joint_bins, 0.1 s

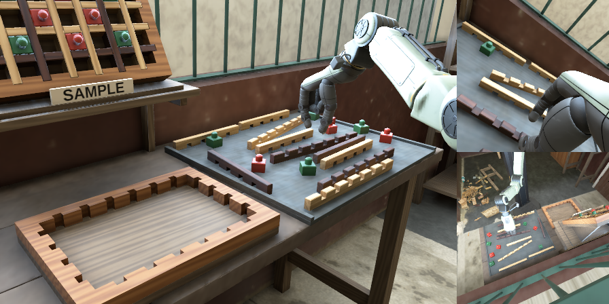R joints 50 38 73 14 -77 -23, 591 -502 88, -1 1 -100, 90 -44 -1, 15, tips 19 32 149, 21 79 150, 8 53 90, -13 48 80. Torso joints 578. Base. Camera 310 444 393, 45 -81 -37, -87 -50 3

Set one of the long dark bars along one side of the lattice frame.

129 129 121 128 134 127 32 128 128 128 128 128 128 128 128 128 128 128 128 128 128 128 128
